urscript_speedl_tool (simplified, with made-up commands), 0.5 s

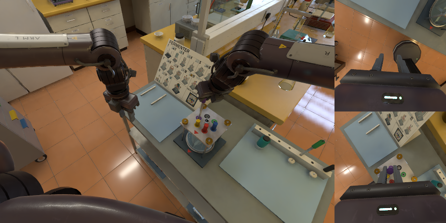R 146 439 423, -11 91 41, 97 0 25, 16. L -155 479 362, 0 100 0, 88 0 -47, 37. Base. Camera 750, 0 78 63, 100 0 0

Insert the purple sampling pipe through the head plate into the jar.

right: speedl(in_tool([-0.045, -0.001, 0.096, 0.00, 0.00, 0.00]), a=5)
right: rq_move(254)
left: speedl(in_tool([0.000, 0.000, 0.000, 0.00, 0.00, 0.00]), a=5)
left: rq_move(168)
set_base([0.000, 0.000, 0.000])
